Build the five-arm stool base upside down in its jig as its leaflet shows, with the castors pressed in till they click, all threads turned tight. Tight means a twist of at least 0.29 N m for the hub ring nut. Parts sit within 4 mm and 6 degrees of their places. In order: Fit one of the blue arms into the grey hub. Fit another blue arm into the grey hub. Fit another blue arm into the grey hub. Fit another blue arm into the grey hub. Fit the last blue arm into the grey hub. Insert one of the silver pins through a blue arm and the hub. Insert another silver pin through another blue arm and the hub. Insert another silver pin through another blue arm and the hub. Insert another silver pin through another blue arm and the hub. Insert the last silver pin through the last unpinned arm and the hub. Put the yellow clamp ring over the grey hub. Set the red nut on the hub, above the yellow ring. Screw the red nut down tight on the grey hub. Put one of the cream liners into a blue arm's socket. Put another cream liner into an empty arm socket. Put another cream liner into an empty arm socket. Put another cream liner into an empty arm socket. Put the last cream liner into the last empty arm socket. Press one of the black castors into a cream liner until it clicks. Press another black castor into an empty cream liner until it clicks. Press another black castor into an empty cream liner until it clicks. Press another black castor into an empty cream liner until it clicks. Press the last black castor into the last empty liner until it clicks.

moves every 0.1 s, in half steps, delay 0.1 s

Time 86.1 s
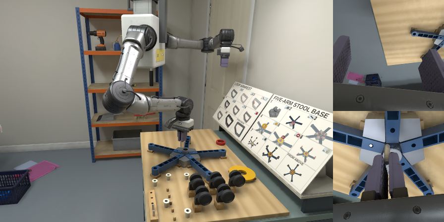C517 R519613494500600500419500558006e453552447 L587529584500600500480500402094e575497664

R535528587
R526536567
R518540544
R506534520
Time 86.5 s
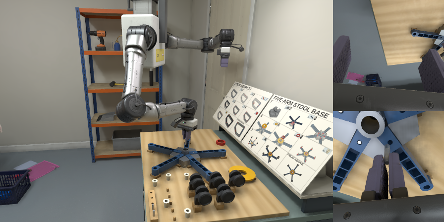C517 R525621509500600500419500558006e461564459 L587529584500600500480500402094e575497664

R501522504
R499512498
hold
R500500500
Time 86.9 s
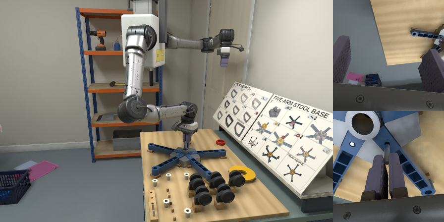C517 R525624509500600500419500558006e461565461 L587529584500600500480500402094e575497664

hold
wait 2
R500504500502500499500
R501510502503500498500
R500516500
